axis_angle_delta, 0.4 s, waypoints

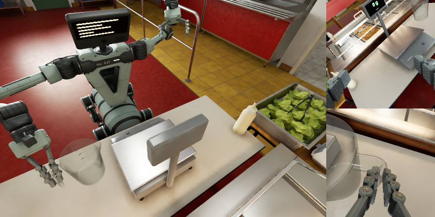R 628 -354 925, 69 10 -72, 12 -99 -3, 9. L 303 313 1139, 79 -42 -45, -55 -81 -22, 116. Camera 960 -174 1460, -58 39 -72, 52 85 4

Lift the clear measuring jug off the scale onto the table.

right position: -0.1 -2.7 -8.0; rotation: 0.96 0.27 -0.04 0.3; gripper: 0.0
left position: 0.0 0.0 0.0; rotation: 0.24 0.58 0.78 0.1
